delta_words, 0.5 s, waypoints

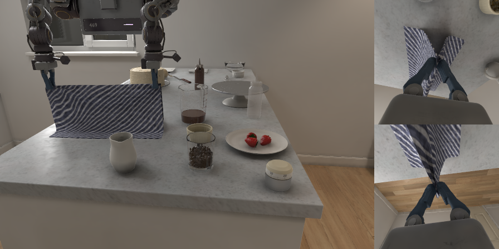R -515 216 977, 0 100 -1, 0 -1 -100, 3. L -122 216 975, 0 100 -1, 0 -1 -100, 3. Base. Camera 387, 0 36 93, 100 1 0

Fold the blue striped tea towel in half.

R right 10 up 91 near 87 tipaway 1 open 3 L right 10 up 92 near 87 tipaway 1 open 3 B500500500
